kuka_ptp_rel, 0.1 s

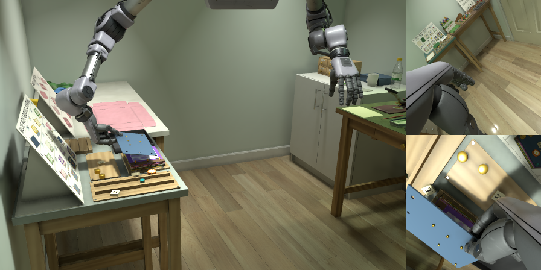R joints -27 48 76 84 -80 47, 110 -456 107, -35 90 -28, 3 -28 -96, 0, tips 15 41 124, 21 53 126, 5 53 125, -12 42 56, -28 40 51. L joints -55 26 143 -1 -51 26, 217 314 266, 0 0 -100, -100 0 0, 96, tips 15 12 123, 26 -105 124, 5 -106 125, -16 -106 122, -40 -102 103. Torso joints 784. Base. Camera 1489 -252 595, -94 7 -33, 8 100 0

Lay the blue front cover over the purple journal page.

R: PTP_REL {A1 1.26, A2 -2.04, A3 -5.64, A4 0.23, A5 -2.57, A6 -1.70}
L: PTP_REL {A1 0.07, A2 -0.17, A3 0.01, A4 0.06, A5 -0.06, A6 -0.19}
